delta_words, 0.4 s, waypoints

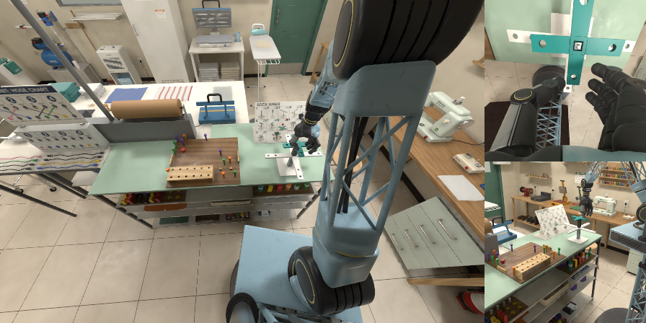R 310 670 581, 1 100 0, 100 -1 8, 41, tips 0 -12 175, 30 53 178, 0 53 178, -30 53 178. Base. Camera 1847, 0 81 59, 100 0 0

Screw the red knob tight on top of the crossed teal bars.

R right 0 tipaway 0t500500500i500500500m500500500r500500500 B500500502
